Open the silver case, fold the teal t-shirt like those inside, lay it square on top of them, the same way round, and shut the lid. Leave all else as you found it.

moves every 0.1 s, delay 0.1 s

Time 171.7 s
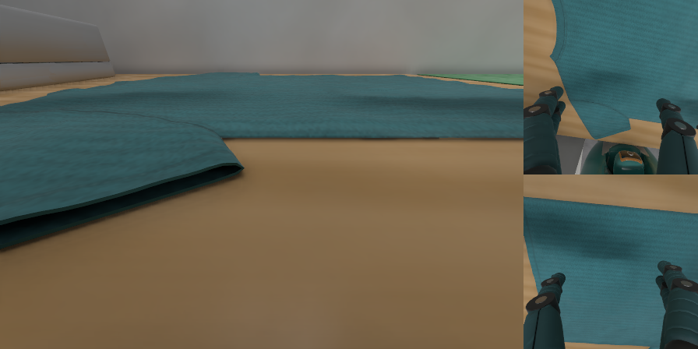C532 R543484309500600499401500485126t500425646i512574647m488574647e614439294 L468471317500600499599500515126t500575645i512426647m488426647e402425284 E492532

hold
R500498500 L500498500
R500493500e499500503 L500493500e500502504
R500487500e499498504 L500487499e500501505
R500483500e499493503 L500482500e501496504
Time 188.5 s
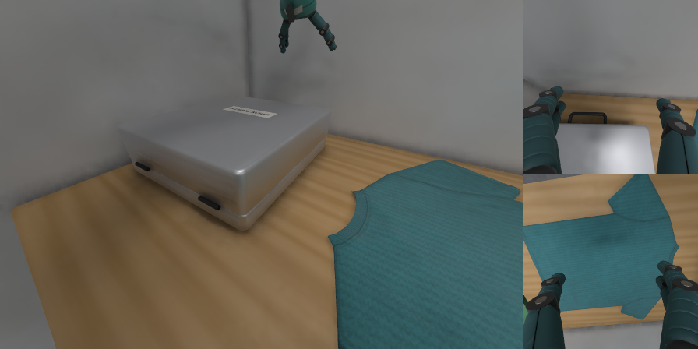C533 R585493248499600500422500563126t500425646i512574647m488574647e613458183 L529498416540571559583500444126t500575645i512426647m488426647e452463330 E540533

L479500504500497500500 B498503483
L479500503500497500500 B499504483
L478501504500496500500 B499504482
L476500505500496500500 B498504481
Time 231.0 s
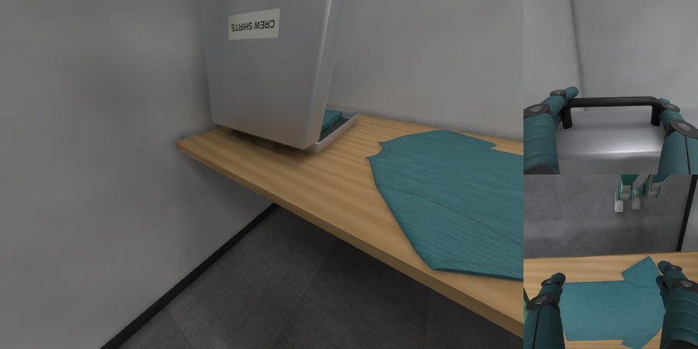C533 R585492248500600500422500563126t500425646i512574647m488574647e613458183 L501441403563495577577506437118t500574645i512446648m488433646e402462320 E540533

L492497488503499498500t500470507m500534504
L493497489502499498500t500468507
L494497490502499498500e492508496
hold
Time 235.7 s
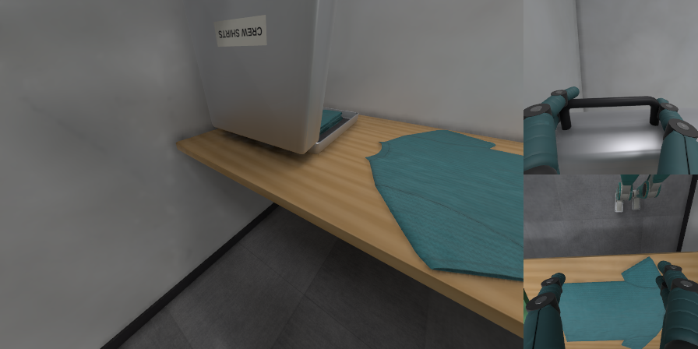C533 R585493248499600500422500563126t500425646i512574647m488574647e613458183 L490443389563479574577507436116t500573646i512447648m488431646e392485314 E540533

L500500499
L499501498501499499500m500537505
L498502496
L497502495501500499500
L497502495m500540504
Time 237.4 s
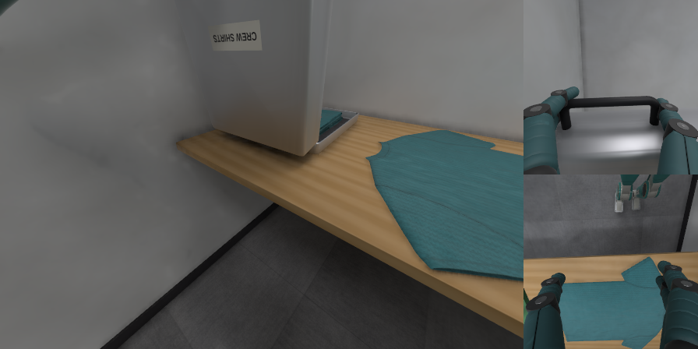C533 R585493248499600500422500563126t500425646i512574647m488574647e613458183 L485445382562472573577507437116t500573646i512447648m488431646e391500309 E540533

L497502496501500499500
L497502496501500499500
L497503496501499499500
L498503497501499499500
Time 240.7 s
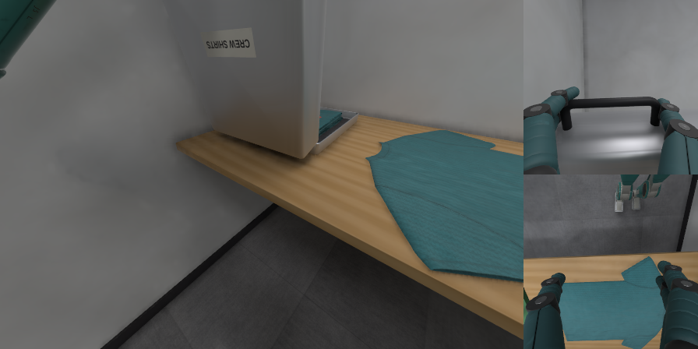C533 R585493248500600500422500563126t500425646i512574647m488574647e613458182 L478447374560463571578507437118t500574645i512447648m488431646e393515301 E540533

L500497498t500501500i500498500m500498500
L501501500500500500500t500503500i500496500m500498500
Lt500504499i500495500m500497500
Lt500509496i500479498m500491498
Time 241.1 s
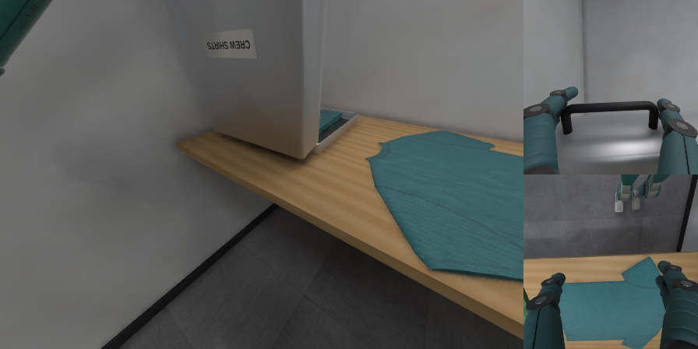C533 R585493248499600500422500563126t500425646i512574647m488574647e613459183 L478446374560462570578507437125t500578645i512444648m488427645e393515302 E540533

Lt500515490i500471491m500482491
Lt500512491i500474490
Lt500505495m500492494
Li500492495m500498498
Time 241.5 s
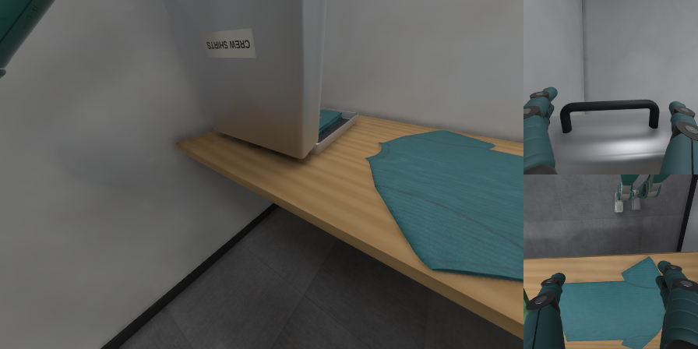C533 R585493248499600500422500563126t500425646i512574647m488574647e613459183 L479447374560462570578507437126t500590636i512416640m488411638e394515302 E540533

Lm500501500
Li500498499
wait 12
L498500497
L495500494
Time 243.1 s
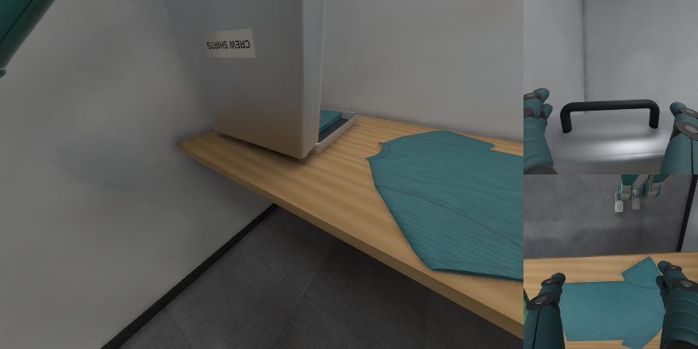C533 R585493248499600500422500563126t500425646i512574647m488574647e613459183 L478447374560462570578507437126t500589636i512412638m488412638e393515302 E540533

L492500491e499507493
L490499489e501511492
L490499488e501511491
L490500488e500510491
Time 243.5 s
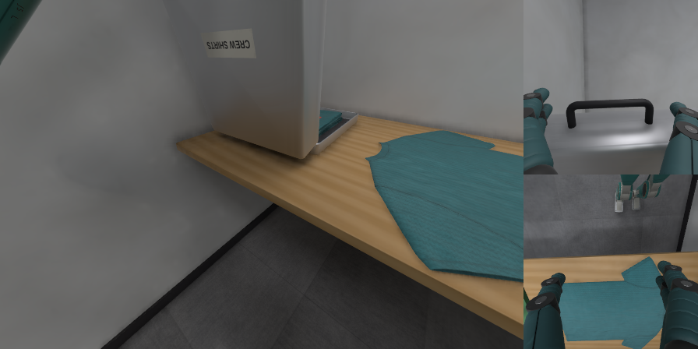C533 R585493248499600500422500563126t500425646i512574647m488574647e613459183 L475446370560463570578507437126t500589636i512412638m488412638e393519298 E540533

L490500488e500511491
L490501489e501511491
L491499491e501508493
L493498492e500505494
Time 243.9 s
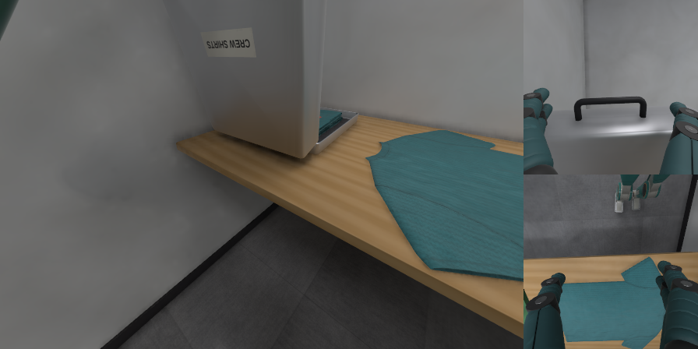C533 R585493248500600500422500563126t500425646i512574647m488574647e613458183 L470446365560462570578508437126t500589636i512412638m488412638e393523294 E540533

L496501495
hold
hold
hold
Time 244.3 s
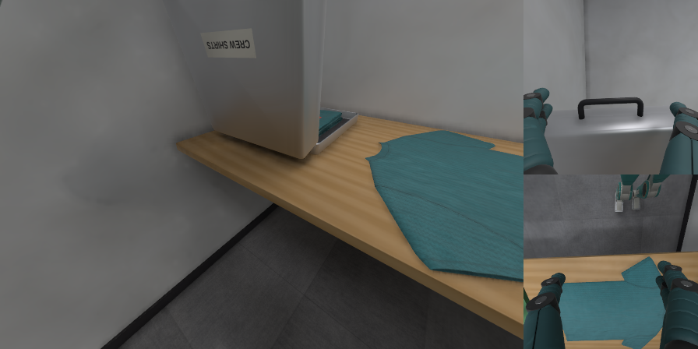C533 R585493248499600500422500563126t500425646i512574647m488574647e613459183 L469446363560462570578507437126t500589636i512412638m488412638e393524293 E540533

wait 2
L501501501
L501502502
L501502502
hold
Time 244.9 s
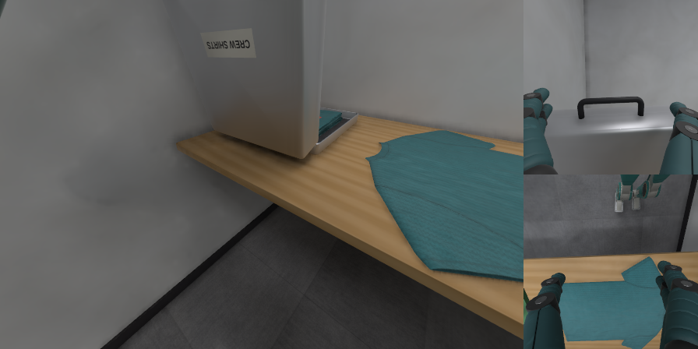C533 R585493248499600500422500563126t500425646i512574647m488574647e613459183 L470447364560462570578507437126t500589636i512412638m488412638e393524293 E540533

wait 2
B500499500
B500496500
B500492500
B501488499
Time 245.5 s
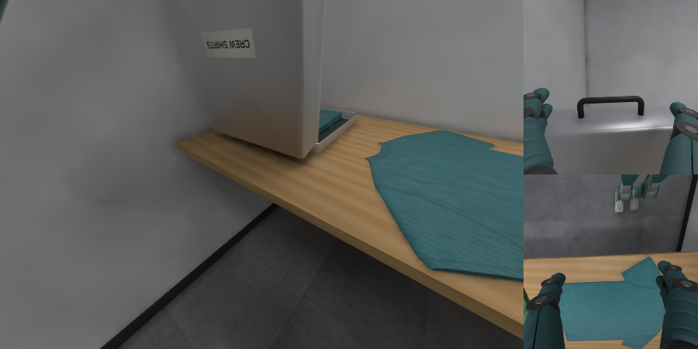C533 R585493248500600500422500563126t500425646i512574647m488574647e613459182 L470447364560462570578507437126t500589636i512412638m488412638e394524293 E540533

B501484499
B501480499
B501477500
B501474500
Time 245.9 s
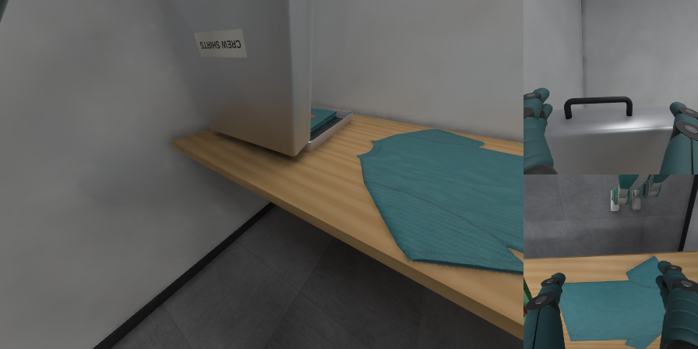C533 R585493248500600500422500563126t500425646i512574647m488574647e613459183 L470447364560462570578507437126t500589636i512412638m488412638e393524293 E540533

B501471499
B501468499
B501466499
B501464499
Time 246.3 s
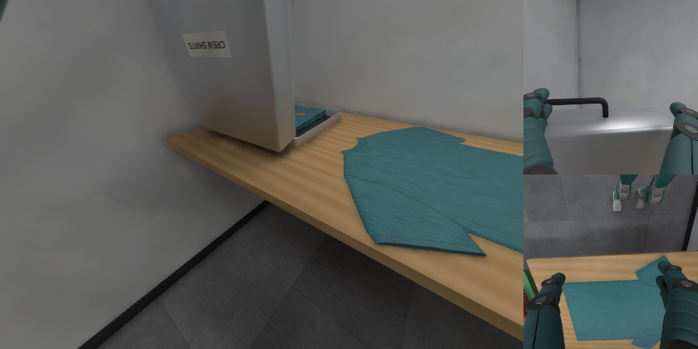C533 R585493248500600500422500563126t500425646i512574647m488574647e614459181 L470447364560462570578507437126t500589636i512412638m488412638e395524292 E540533

B501463498
B502462498
B502462499
B502461499
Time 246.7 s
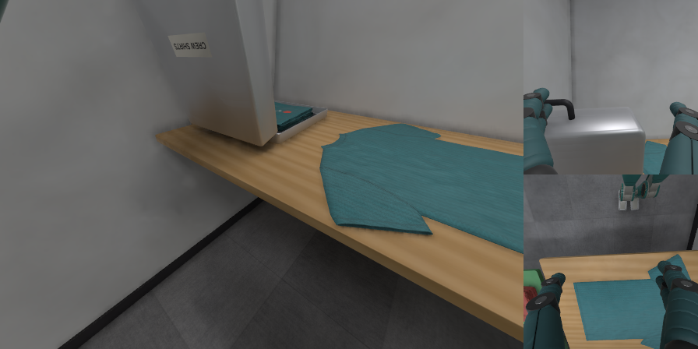C533 R585493248500600500422500563126t500425646i512574647m488574647e613459183 L470447364560462570578507437126t500589636i512412638m488412638e393524293 E540533

B501461499
B501462499
B501464499
B501465499
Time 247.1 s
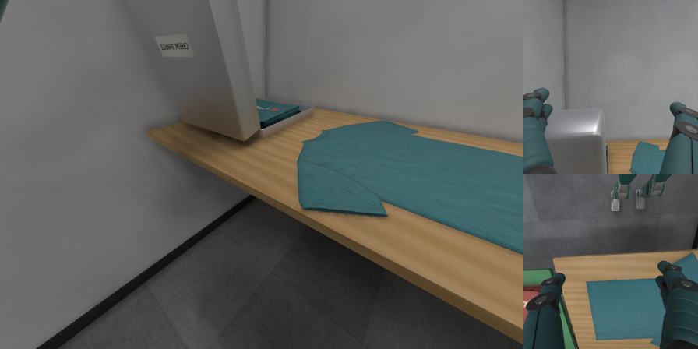C533 R585493248499600500422499563126t500425646i512574647m488574647e613459183 L470447364560462570578508437126t500589636i512412638m488412638e393524294 E540533

B502467499
B502469499
B501471499
B501474499
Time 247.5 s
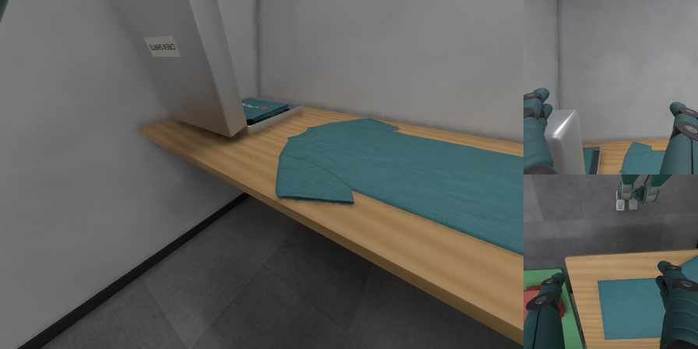C533 R585493248499600500422500563126t500425646i512574647m488574647e612459183 L470447364560462570578507437126t500589636i512412638m488412638e393524293 E540533

B501478499
B500481499
B500485500
B501489500
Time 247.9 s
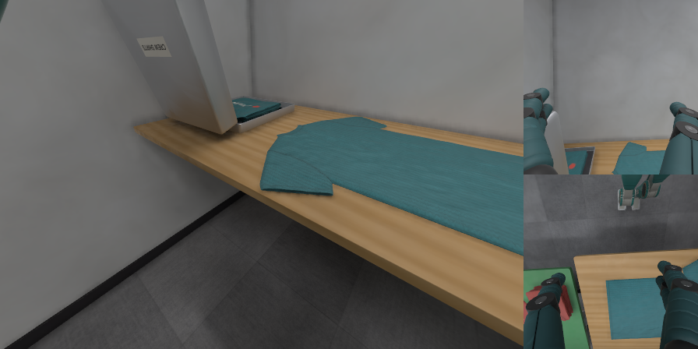C533 R585493248499600500422500563126t500425646i512574647m488574647e613459182 L470447364560462570578507437126t500589636i512412638m488412638e393524293 E540533

B501493500
hold
B504499500
B513500500
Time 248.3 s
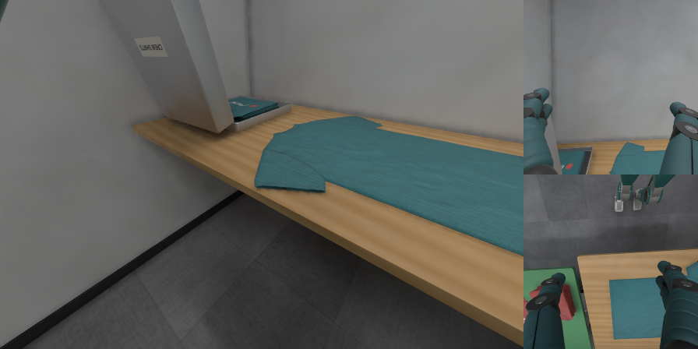C533 R585493248500600500422500563126t500425646i512574647m488574647e613459183 L470447364560462570578507437126t500589636i512412638m488412638e393524294 E540533

B525500500
B537499500
B548499500
B555499500
